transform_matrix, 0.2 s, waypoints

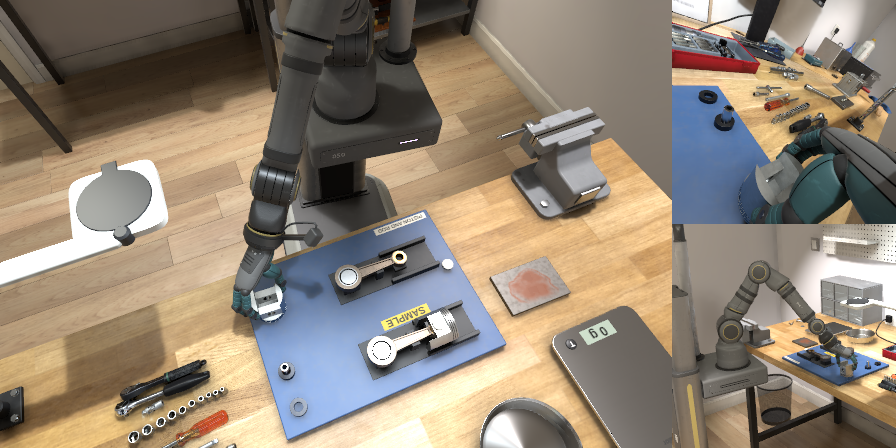R 469 -240 58, 21 13 -97, 52 -86 0, 49, tips 14 8 104, 20 70 105, 5 70 105. Base. Camera 764 -169 766, -50 10 -86, 23 97 -3
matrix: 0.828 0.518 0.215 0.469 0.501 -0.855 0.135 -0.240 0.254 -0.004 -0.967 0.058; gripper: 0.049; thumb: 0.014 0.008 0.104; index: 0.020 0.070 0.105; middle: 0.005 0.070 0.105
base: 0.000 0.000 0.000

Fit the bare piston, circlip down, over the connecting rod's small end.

matrix: 0.692 0.698 0.184 0.470 0.674 -0.716 0.183 -0.241 0.260 -0.002 -0.966 0.059; gripper: 0.034; thumb: 0.016 0.034 0.099; index: 0.019 0.057 0.104; middle: 0.005 0.057 0.102
